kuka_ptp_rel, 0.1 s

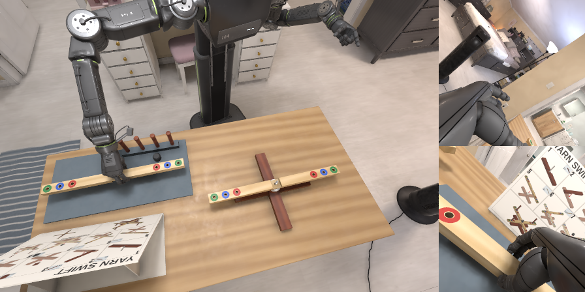R joints 52 96 -81 85 93 -24 6, 411 -618 71, 0 0 -100, 96 -27 0, 26, tips 13 19 104, 21 57 106, 6 58 106, -8 34 48, -18 34 44. L joints -37 20 55 139 91 -44 63, 351 364 269, 67 -75 3, -74 -65 19, 61, tips 13 11 103, 13 -89 104, 5 -37 62, -8 -34 56, -18 -33 50. Torso joints 739. Base. Camera 798 -442 767, -43 23 -88, 45 89 1

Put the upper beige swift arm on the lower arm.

R: PTP_REL {A1 1.55, A2 1.12, A3 0.45, A4 1.29, A5 0.22, A6 -1.98, A7 -0.54}
R: GRIP(11.6)
L: PTP_REL {A1 0.00, A2 0.25, A3 0.27, A4 0.16, A5 -0.07, A6 -0.06, A7 0.53}
L: GRIP(60.4)
SET_torso({t1 -2.1})
